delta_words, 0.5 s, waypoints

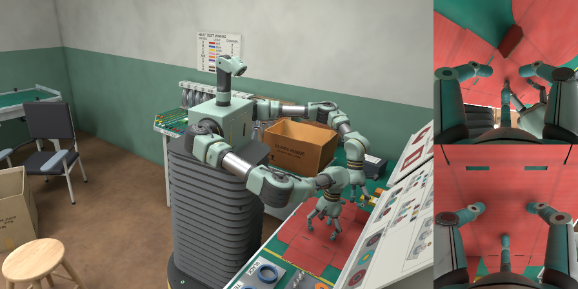R 435 784 932, -1 100 1, -38 -1 93, 82, tips 0 -48 146, 41 24 147, -44 25 146. L 555 716 1001, -2 96 -28, 51 -23 -83, 48, tips 0 32 133, 28 -16 133, -27 -16 133. Base. Camera 801, 1 41 91, 100 -1 0

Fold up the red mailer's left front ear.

R down 16 tipright 1 open 2t500500500i494499501m494504501 L left 60 down 40 away 130 tipaway 8 cw 7 tipleft 1 open 1t500500500i501499500m500500500 B501500500
